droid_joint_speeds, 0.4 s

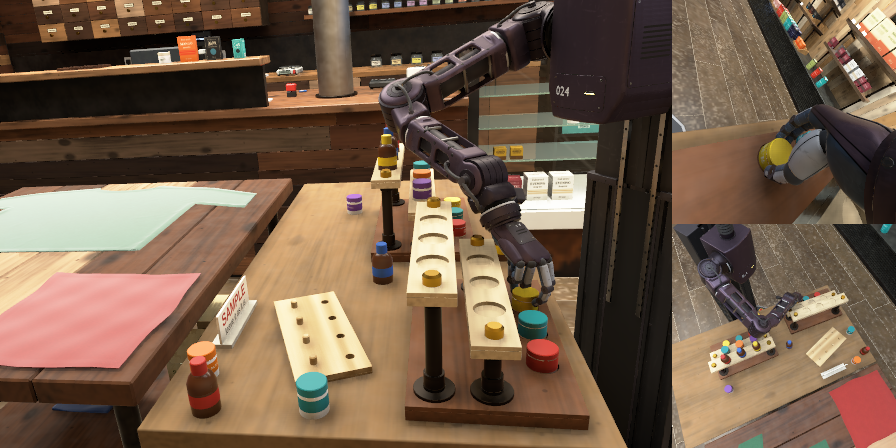R joints 69 13 -109 103 63 -35 -1, 329 137 49, 2 1 -100, -14 99 1, 35, tips 13 13 105, 20 59 105, 5 61 106, -8 36 47, -18 35 43. Torso joints 723. Base. Camera 887 763 477, -33 -88 -34, -92 38 -7

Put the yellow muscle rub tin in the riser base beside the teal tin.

[0.12, 0.04, 0.07, 0.16, 0.06, -0.10, 0.07, 0.27, 0.000, -0.052, 0.000, 0.000, 0.055, 0.000, 0.000, 0.054, -0.002, 0.000, 0.001, 0.007, 0.002, -0.005, 0.005, 0.000, 0.000, 0.000, 0.000]
